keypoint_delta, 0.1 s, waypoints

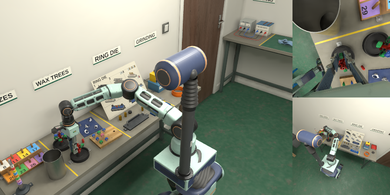R -452 1055 1078, -4 100 -4, -73 0 68, 23. Base. Camera 1135, -2 55 83, 100 3 0

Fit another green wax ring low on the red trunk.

R498485498 B500500500
